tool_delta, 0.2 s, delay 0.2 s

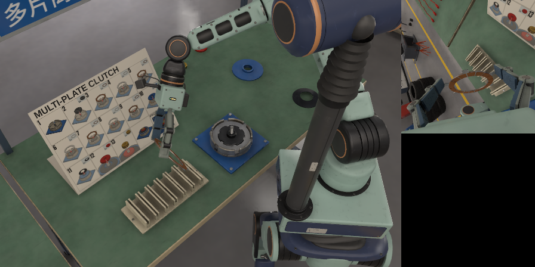R -114 919 695, -21 79 -57, -25 52 82, 133. Base. Camera 1130, 0 78 63, 100 0 0

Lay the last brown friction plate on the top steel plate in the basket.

R443543477485476520488 B500500500
